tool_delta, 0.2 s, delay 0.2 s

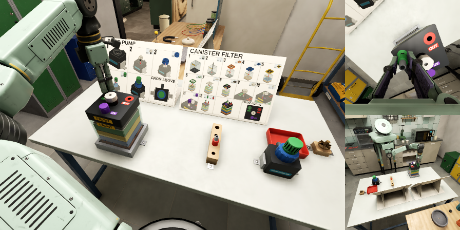R -238 318 491, 0 100 0, 63 0 -77, 22. Base. Head 0 44. Camera 559, 0 69 73, 100 0 0

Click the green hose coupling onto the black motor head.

R500500511500500500478
